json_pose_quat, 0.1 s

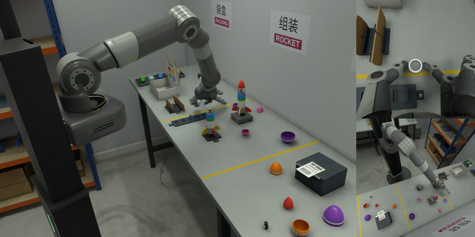R 749 227 44, 27 57 -77, 92 -39 3, 32, tips 0 -30 176, 30 118 163, 0 25 178, -30 117 163. Camera -237 -929 742, 51 73 -46, 78 -61 -10
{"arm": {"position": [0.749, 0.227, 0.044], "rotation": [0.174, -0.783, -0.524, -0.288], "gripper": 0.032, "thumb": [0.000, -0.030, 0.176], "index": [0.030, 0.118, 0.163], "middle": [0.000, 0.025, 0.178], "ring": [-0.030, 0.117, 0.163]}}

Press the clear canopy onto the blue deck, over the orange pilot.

{"arm": {"position": [0.746, 0.225, 0.085], "rotation": [0.173, -0.785, -0.520, -0.288], "gripper": 0.018, "thumb": [0.000, -0.027, 0.175], "index": [0.030, 0.112, 0.167], "middle": [0.000, 0.020, 0.177], "ring": [-0.030, 0.109, 0.169]}}
